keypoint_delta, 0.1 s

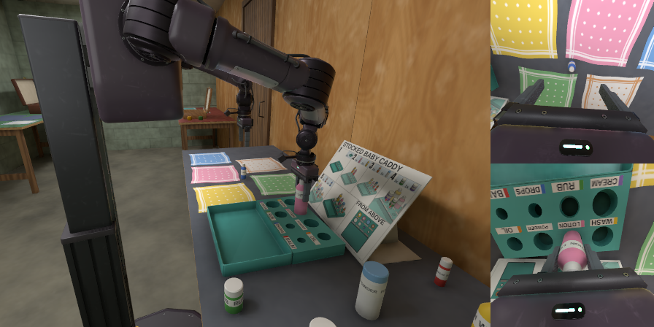R 208 385 801, 0 100 0, -27 0 96, 46. L -3 291 1220, 0 100 0, -26 0 97, 110. Base. Camera 493, 0 32 95, 100 -1 0

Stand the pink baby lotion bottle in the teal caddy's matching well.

R500508500498500505501500496 L500500500500500500500500500
